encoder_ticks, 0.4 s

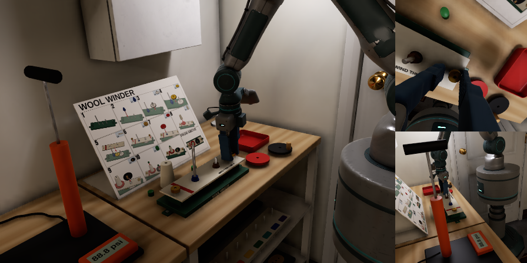R joints -19 32 120 -14 29 -162, 475 124 62, 3 -12 -99, 25 -96 12, 35. Torso joints 150. Base. Camera -130 870 517, 66 -65 -37, -71 -70 -6
1828,2409,3413,1884,2382,199,35,150,0,0,2048

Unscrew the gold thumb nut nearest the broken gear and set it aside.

1839,2419,3391,1958,2439,650,35,150,0,0,2048
